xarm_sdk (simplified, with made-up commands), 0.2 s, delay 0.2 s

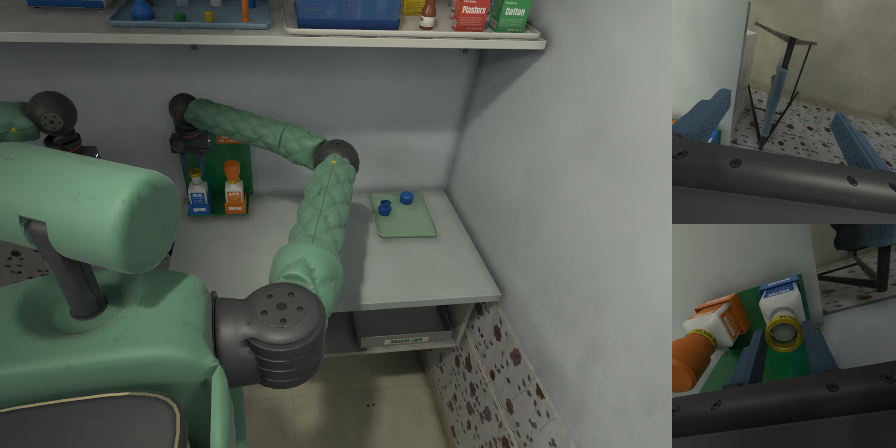R 910 -42 173, 0 0 -100, 10 99 0, 39. L 579 171 322, 0 0 -100, 0 100 0, 110. Camera -353 -207 957, 75 -18 -63, -19 -98 6
right.set_servo_cartesian([909.5, -42.5, 172.6, 179.9, -0.2, 174.1])
right.set_gripper_position(301)
left.set_servo_cartesian([578.9, 171.3, 322.3, 180.0, -0.1, -180.0])
left.set_gripper_position(850)

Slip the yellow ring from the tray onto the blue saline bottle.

right.set_servo_cartesian([909.3, -42.5, 166.5, 179.9, -0.2, 174.1])
right.set_gripper_position(256)
left.set_servo_cartesian([579.0, 171.3, 322.2, 180.0, -0.1, -180.0])
